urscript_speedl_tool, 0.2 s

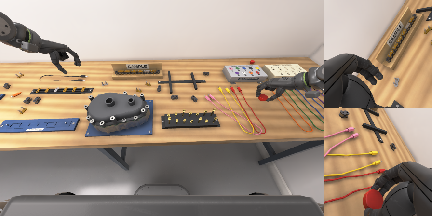R 464 405 371, 0 100 0, -64 0 77, 27, tips 13 19 104, 20 59 105, 5 59 105, -8 34 50, -18 33 45. L -361 281 416, 1 100 0, -39 0 -92, 46, tips 13 -10 104, 20 -69 105, 5 -68 105, -8 -34 55, -18 -32 50. Base. Head 0 53. Camera 1353, 0 80 60, 100 0 0

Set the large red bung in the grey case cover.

speedl(in_tool([0.145, 0.099, -0.080, 0.00, 0.00, -0.03]), a=5) # right
rq_move(217) # right
set_thumb([0.000, 0.000, 0.000]) # right
set_index([0.000, 0.000, 0.000]) # right
set_middle([0.000, 0.000, 0.000]) # right
set_ring([0.000, 0.002, -0.007]) # right
set_little([0.000, 0.000, 0.000]) # right
speedl(in_tool([0.000, 0.000, 0.000, 0.00, 0.00, 0.00]), a=5) # left
rq_move(108) # left
set_thumb([0.000, 0.000, 0.000]) # left
set_index([0.000, 0.000, 0.000]) # left
set_middle([0.000, 0.000, 0.000]) # left
set_ring([0.000, 0.000, 0.000]) # left
set_little([0.000, 0.000, 0.000]) # left
set_base([0.000, 0.000, 0.00])
set_head([0.00, 0.00])
